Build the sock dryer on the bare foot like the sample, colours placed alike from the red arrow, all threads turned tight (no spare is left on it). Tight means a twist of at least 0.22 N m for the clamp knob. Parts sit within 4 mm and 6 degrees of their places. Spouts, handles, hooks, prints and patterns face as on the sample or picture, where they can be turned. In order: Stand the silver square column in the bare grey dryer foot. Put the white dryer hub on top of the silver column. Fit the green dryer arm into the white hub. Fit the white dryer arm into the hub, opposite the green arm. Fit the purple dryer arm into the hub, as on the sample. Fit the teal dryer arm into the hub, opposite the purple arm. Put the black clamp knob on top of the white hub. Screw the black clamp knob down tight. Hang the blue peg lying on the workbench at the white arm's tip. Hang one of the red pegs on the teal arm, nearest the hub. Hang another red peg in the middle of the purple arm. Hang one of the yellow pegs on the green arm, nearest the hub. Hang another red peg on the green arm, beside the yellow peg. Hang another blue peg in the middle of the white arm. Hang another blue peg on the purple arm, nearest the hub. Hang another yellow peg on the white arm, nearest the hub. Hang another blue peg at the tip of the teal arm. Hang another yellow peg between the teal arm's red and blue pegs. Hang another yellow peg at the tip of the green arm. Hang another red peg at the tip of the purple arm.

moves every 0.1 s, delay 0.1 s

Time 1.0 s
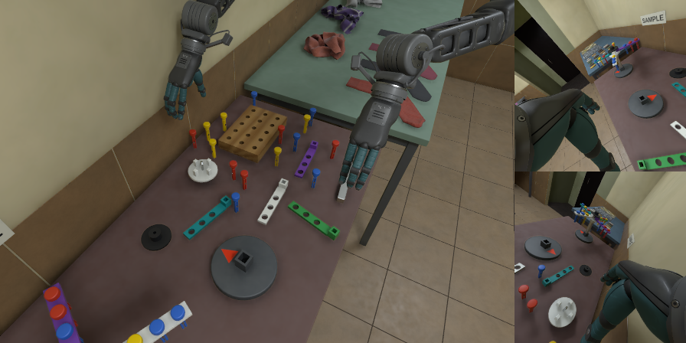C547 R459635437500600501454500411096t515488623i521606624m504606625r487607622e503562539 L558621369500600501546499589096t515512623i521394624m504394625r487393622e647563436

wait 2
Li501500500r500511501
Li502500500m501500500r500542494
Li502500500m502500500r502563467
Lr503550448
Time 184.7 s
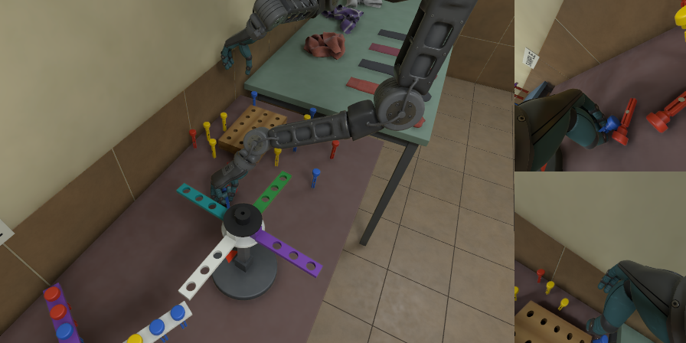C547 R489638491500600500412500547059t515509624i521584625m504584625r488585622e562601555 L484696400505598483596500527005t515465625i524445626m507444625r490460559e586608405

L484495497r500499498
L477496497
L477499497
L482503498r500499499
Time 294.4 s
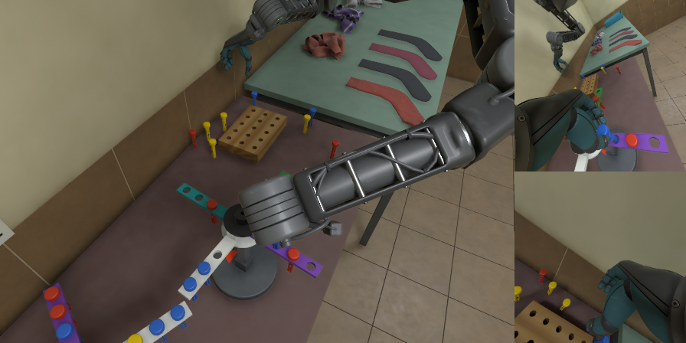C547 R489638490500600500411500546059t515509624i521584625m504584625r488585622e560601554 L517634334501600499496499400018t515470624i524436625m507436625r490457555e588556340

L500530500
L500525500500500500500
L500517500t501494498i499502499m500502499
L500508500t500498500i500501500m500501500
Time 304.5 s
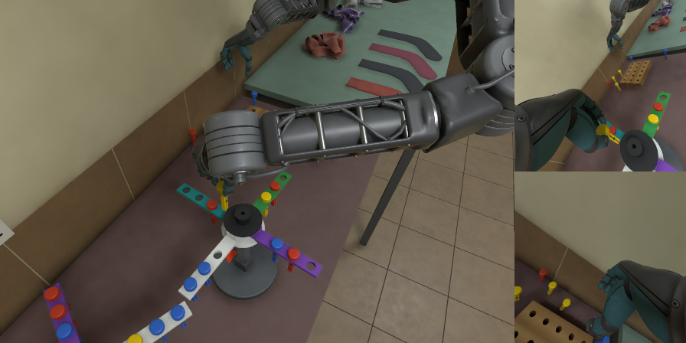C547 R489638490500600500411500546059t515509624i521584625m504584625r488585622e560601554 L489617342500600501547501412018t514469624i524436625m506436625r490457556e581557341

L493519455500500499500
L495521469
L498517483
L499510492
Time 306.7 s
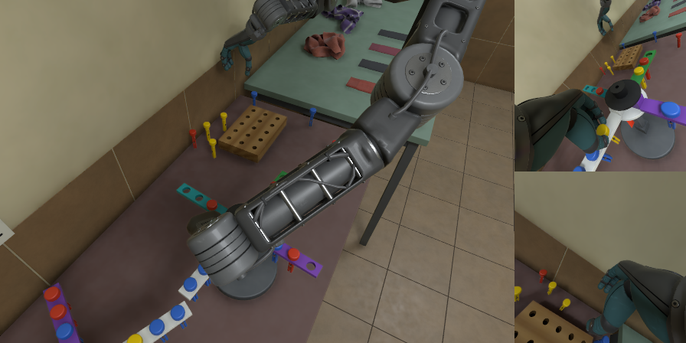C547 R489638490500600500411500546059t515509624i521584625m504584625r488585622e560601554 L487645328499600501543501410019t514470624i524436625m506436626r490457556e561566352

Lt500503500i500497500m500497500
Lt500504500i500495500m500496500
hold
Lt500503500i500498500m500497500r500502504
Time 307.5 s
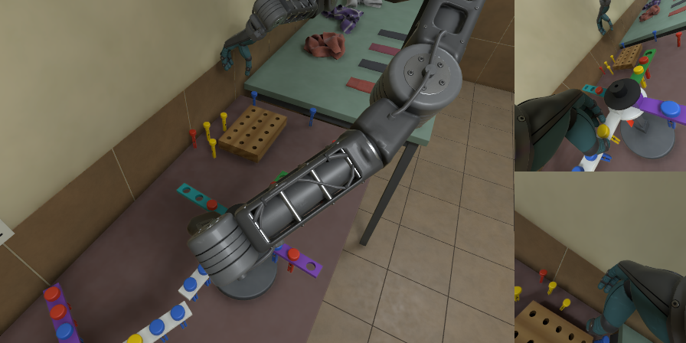C547 R489638490500600500411500546059t515509624i521584625m504584625r488585622e560601554 L487645328499600500543501410030t514475624i524431625m506430626r490460564e562566352

hold
hold
L501490502r500500501
L502481506e521493487
L508473515e536491480
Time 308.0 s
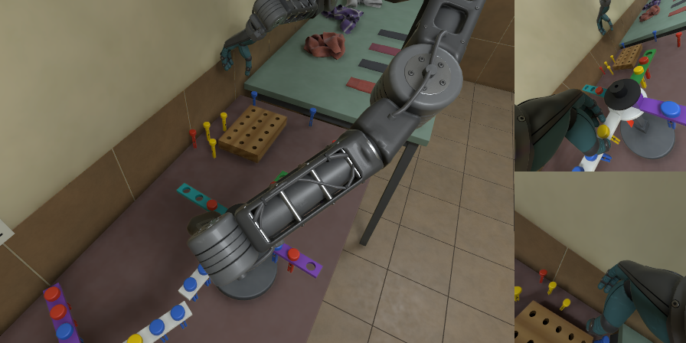C547 R489638490500600500411500546059t515509624i521584625m504584625r488585622e560601554 L487642329499600500543501410030t515476624i524430625m506430626r490460566e565565350

L512471526
L517473536
L518476541501499500500
L520482544
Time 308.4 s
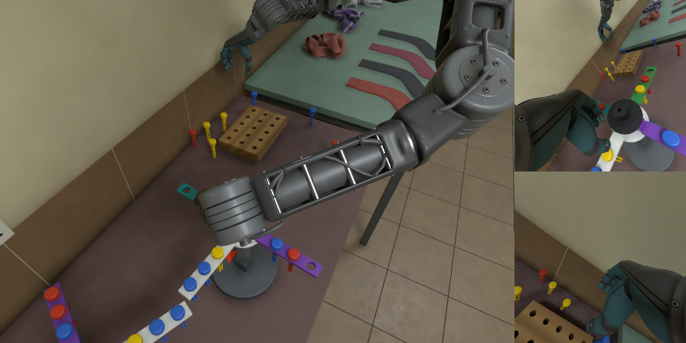C547 R489638490500600500411500546059t515509624i521584625m504584625r488585622e560601554 L493631339499600500543500410030t515476624i524430625m506430626r490460566e583561343

L521488545
L522499545
L521507542e522495497
L516514531
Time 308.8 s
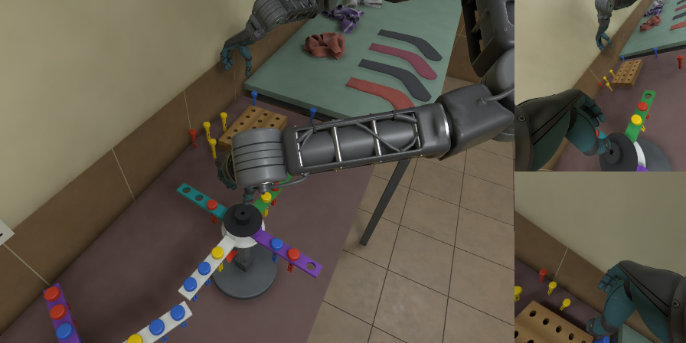C547 R489638490500600500411500546059t515509624i521584625m504584625r488585622e560601554 L501628357500600500544500410030t515476624i524430625m506430626r490460566e595559341

L509516517
L503513507
L501506502500500500500
hold
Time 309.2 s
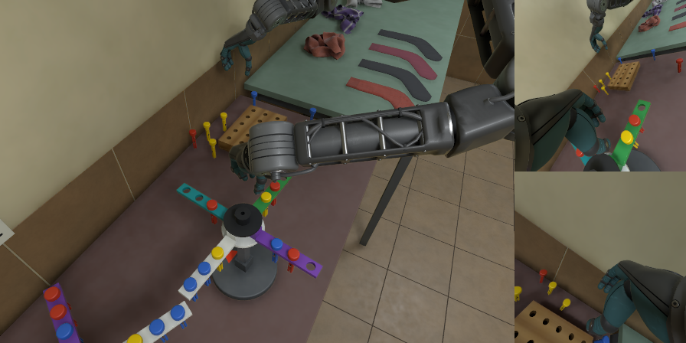C547 R489638490500600500411500546059t515509624i521584625m504584625r488585622e560601554 L504634364500600501544501410030t515476624i524430625m506430626r490460566e596560341

hold
hold
B498499497
B492494489
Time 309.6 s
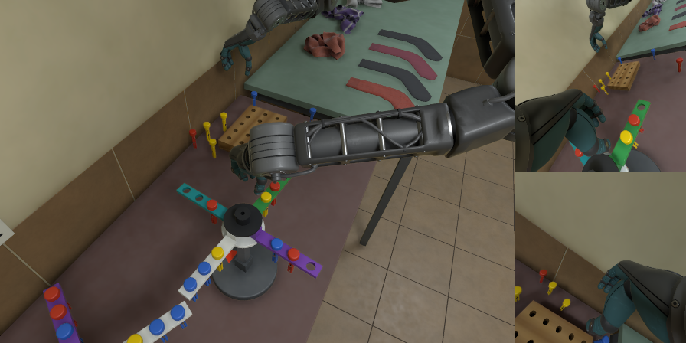C547 R489638490500600500411500546059t515509624i521584625m504584625r488585622e561601554 L504633364500600500544500410030t515476624i524430625m506430626r490460566e596560341

B482487475
B471479461
L501501503 B461472448
B455465438
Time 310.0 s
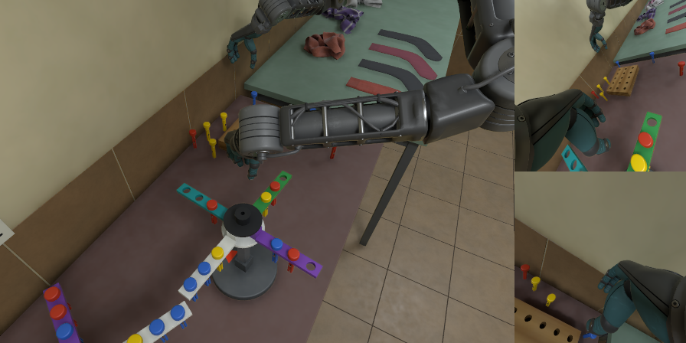C547 R496638509500600500416500554059t515509624i521584625m504584625r488585622e574601566 L499633382500600500535501406030t515476624i524430625m506430626r490460566e589560351

B451458431
B450453426
B452450425
B456449427
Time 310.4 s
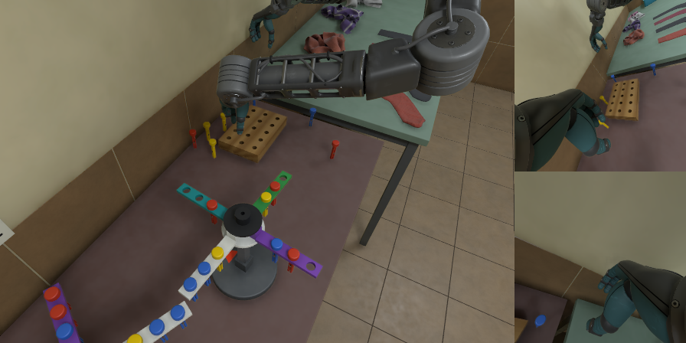C547 R515638550501600500428500570059t515509624i521584625m504584625r488585622e602601590 L492634425500600501515501401030t515476624i524430625m506430626r490460566e574560376

B461451432
B468455439
B476462449
B483471462
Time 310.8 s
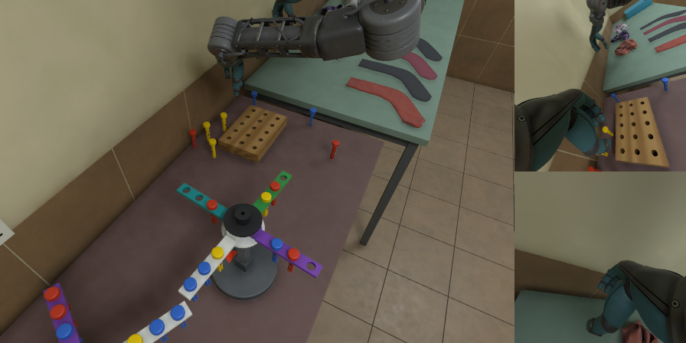C547 R533638584500600500442500581059t515509624i521584625m504584625r488585622e627601608 L490634465500600501498501400030t515476624i524430625m506430626r490460566e561560402

L499499498 B490481476
hold
hold
hold
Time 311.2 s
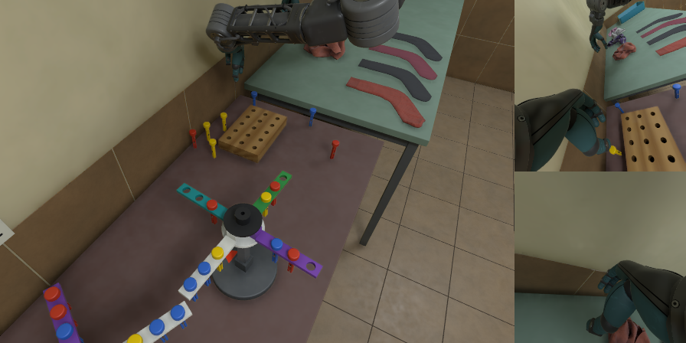C547 R538637591500600500445500584059t515509624i521584625m504584625r488585622e632601612 L489633474500600500494500400030t515476624i524430625m506430626r490460566e558560409

hold
hold
hold
hold
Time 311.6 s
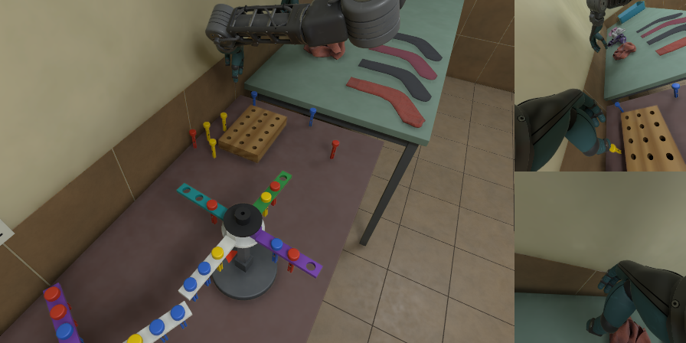C547 R538638591500600500445500584059t515509624i521584625m504584625r488585622e632601611 L489633474500600500494500400030t515476624i524430625m506430626r490460566e558560409

L502492506500498500500t500503500i500498500m500497499
L505485514500495500500
L509488528500490500500m500498500
L513499540500485500500
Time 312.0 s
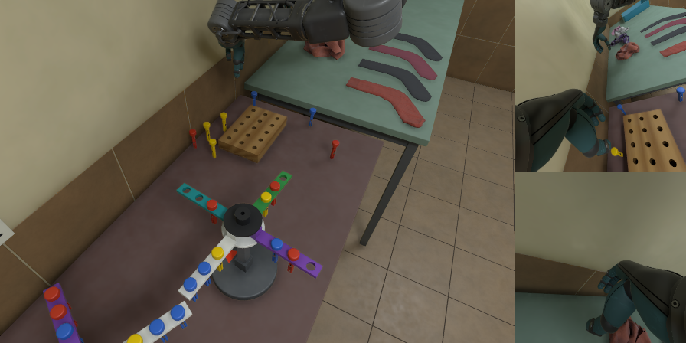C547 R538638591500600500445500584059t515509624i521584625m504584625r488585622e632601611 L491629479500600500501500400035t515478624i524428625m506428625r490460566e559559408

L517512547500482500500
L517520545501481500500
L515528540501481500500
L512532538501481500500
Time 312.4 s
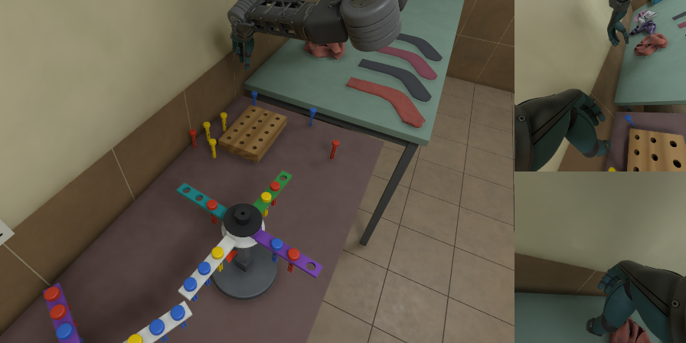C547 R538638591500600500445500584059t515509624i521584625m504584625r488585622e632601611 L497637497500600500526500403036t515479624i524428625m506428625r490460566e559564410

L508536536500481500500
L506539534500481500500
L505542530500481500500
L506545525500481501500
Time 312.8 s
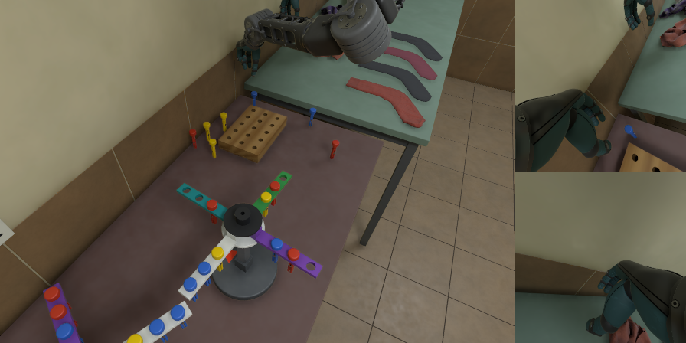C547 R538638591500600500445500584059t515509624i521584625m504584625r488585622e632601611 L499652511501600500550500413036t515479624i524428625m506428625r490460566e559576419

L507547520500481501500
L507547517500482500500
L505540512500487500500
L502529506500493501500
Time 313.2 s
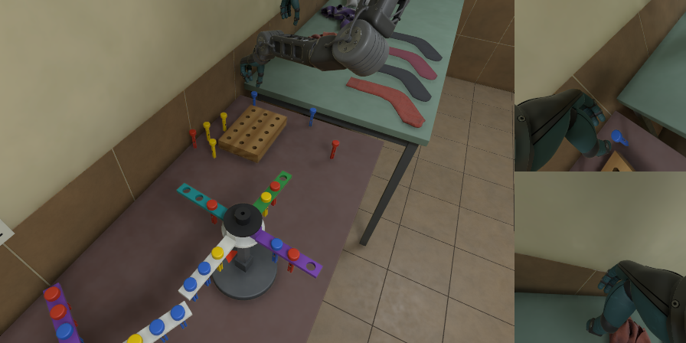C547 R538638591500600500445500584059t515509624i521584625m504584625r488585622e632601611 L502670518501600501568500427036t515479624i524428625m506428625r490460566e565590430

L500515501500497501500
L500506500
hold
hold
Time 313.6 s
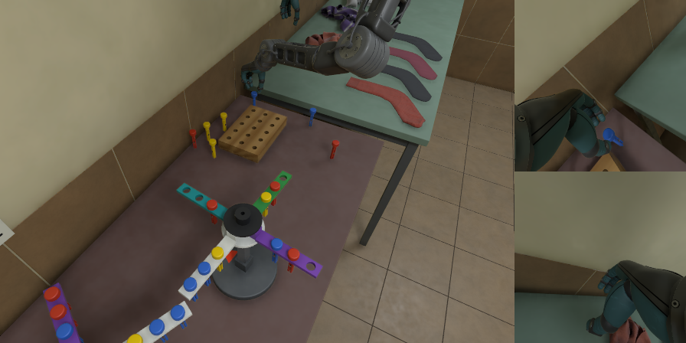C547 R538638591500600500445500584059t515509624i521584625m504584625r488585622e632601611 L502674518500600501570500429036t515479624i524428625m506428625r490460566e567592433

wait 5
L500500499
hold
L500500499
hold
hold
L501506500499500500500
L502511500499500499500
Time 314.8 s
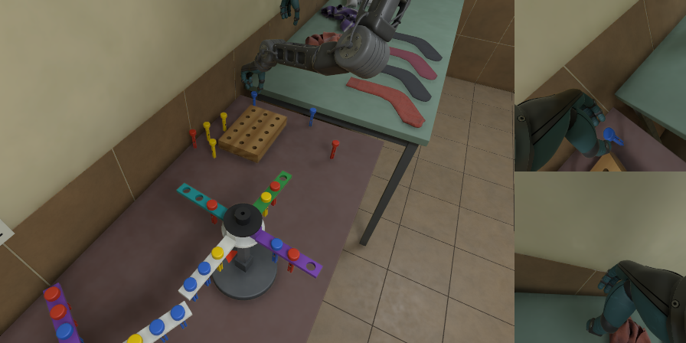C547 R538638591500600500445500584059t515509624i521584625m504584625r488585622e632601611 L502674518500600501570500429036t515479624i524428625m506428625r490460566e567593433

L502514501
L501512501
L500508500
hold
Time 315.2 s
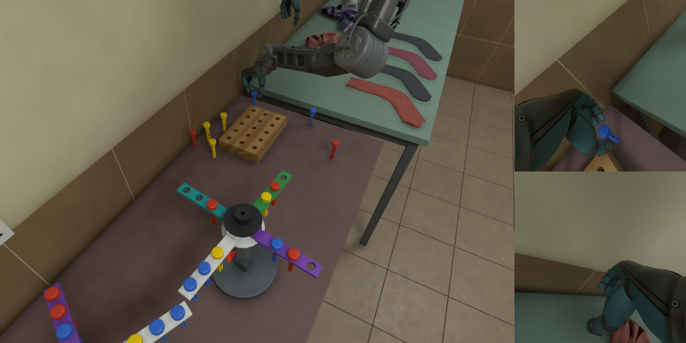C547 R538638591500600500445500584059t515509624i521584625m504584625r488585622e632601611 L503679518501600500570499429036t515479624i524428625m506428625r490460566e567594435

L500500500
Lt500494500i500505500m500506500
Lt500488500i500511500m500512500
Lt500492500i500508500m500508500
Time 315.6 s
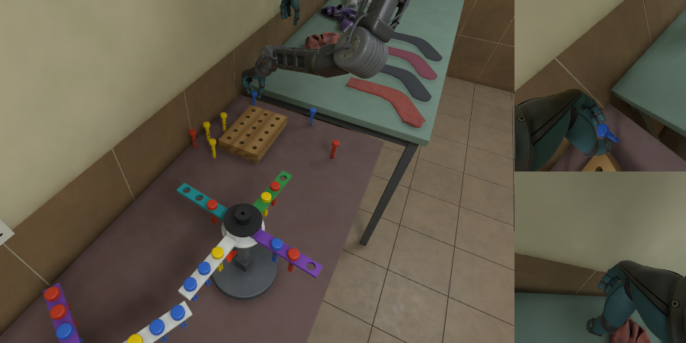C547 R538638591500600500445500584059t515509624i521584625m504584625r488585622e632601611 L503680518501600500570499429025t515473624i524433625m506434625r490460566e567594435

Lt500496499i500501500m500502499r500500499
Lt501492498i499502499m500502498r500500497
hold
Lm500504499r500500497
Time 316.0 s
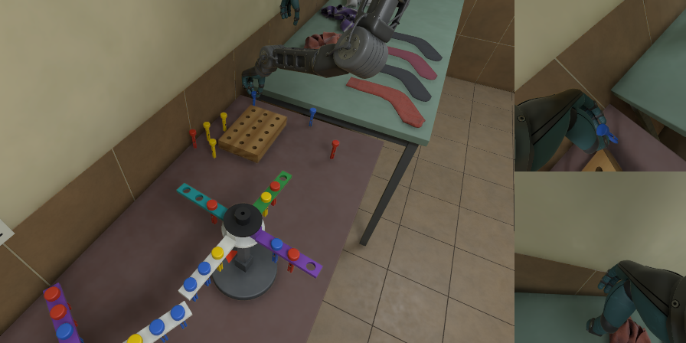C547 R538638591500600500445500584059t515509624i521584625m504584625r488585622e632601611 L503680518501600500570499429019t515469624i524435625m506436625r490460564e567594435

Li500504499r500500497
Lr500500497
Lm500504499r500500497
hold
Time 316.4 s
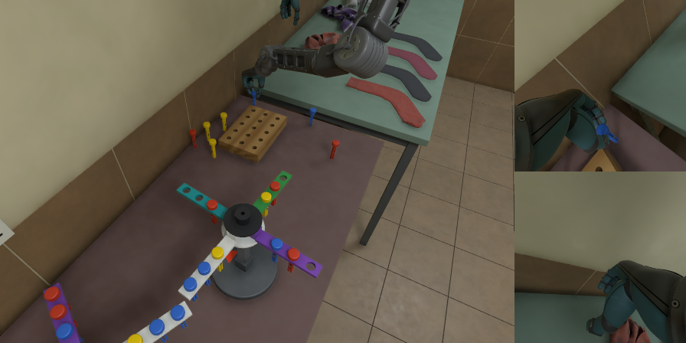C547 R538638591500600500445500584059t515509624i521584625m504584625r488585622e632601611 L503680518501600500570499429018t515469624i524436625m506436625r490460560e567594435

Lt500493498i499504499r500499497
L499494498500499500500e498497496
L499483496500497500500e500494490
L496471487500494500500r500499499
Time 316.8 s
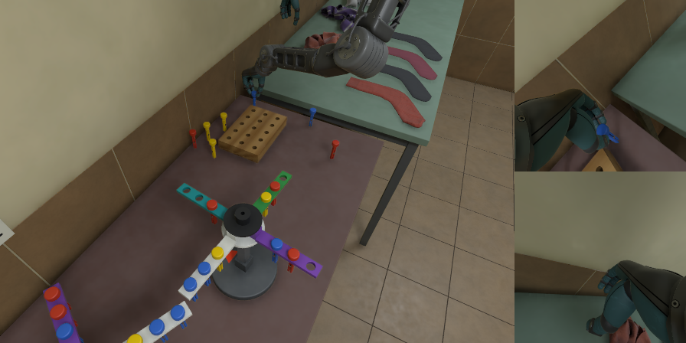C547 R538638591500600500445500584059t515509624i521584625m504584625r488585622e632601611 L503677518501600500571499430018t515469624i524436625m506436625r490459557e567593433

L494464475500491500500
L491464462500489500500
L490467455500489500500r500499499
L488472452500490500500
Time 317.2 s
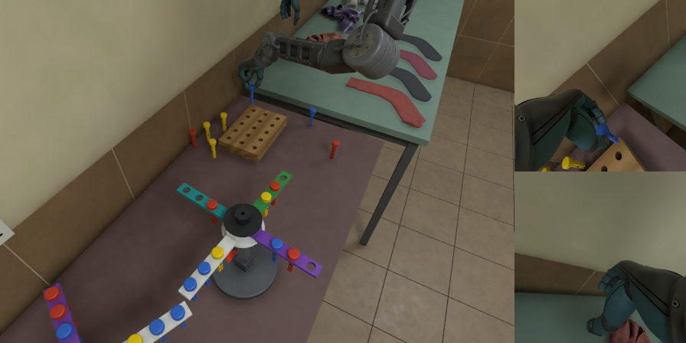C547 R538638591500600500445500584059t515509624i521584625m504584625r488585622e632601611 L500663505501600500580499440018t515469624i524436625m506436625r490458556e571586422

L487477450500492500500
L487480449500494500500
L487482448500496500500
L486482448500496500500
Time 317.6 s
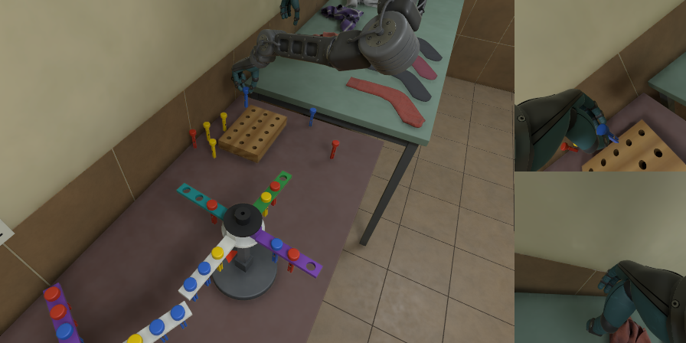C547 R538638591500600500445500584059t515509624i521584625m504584625r488585622e632601611 L495654484501600500585499448018t515469624i524436625m506436625r490457556e574574410

L486483447500496500500
L486484447500497500500
L487484447500497500500
L486483448500496500500
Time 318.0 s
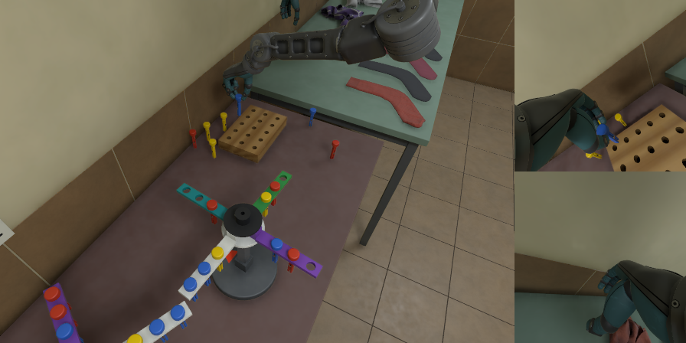C547 R538638591500600500445500584059t515509624i521584625m504584625r488585622e632601611 L490647463500600500588500452018t515469624i524436625m506436625r490457556e576561402

L487484447500495500500
L486483448500495500500
L486482448500494500500
L486481449500493500500
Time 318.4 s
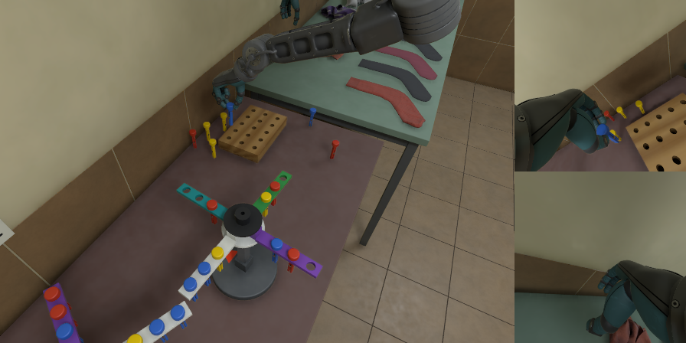C547 R538638591500600500445500584059t515509624i521584625m504584625r488585622e632601611 L484640442500600501591500459018t515469624i524436625m506436625r490457556e578550398

L486480449500492500500
L487480448499491500500
L487480448499490500500
L486480449500489500500
